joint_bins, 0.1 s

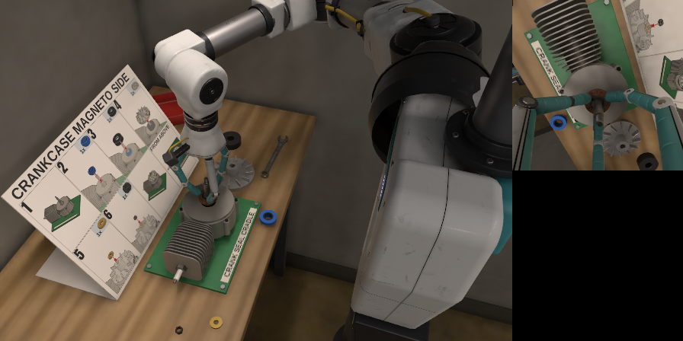R joints 72 61 -84 122 -106 88 -69, 382 -213 114, 4 -4 -100, 64 -76 6, 25, tips 0 -17 197, 17 9 198, -16 11 199. Torso joints 433. Base. Camera 81 346 815, 23 -67 -71, -94 -33 0

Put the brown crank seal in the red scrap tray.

128 128 128 128 128 128 128 14 128 130 127 125 126 126 131 126 126 128 128 128 128
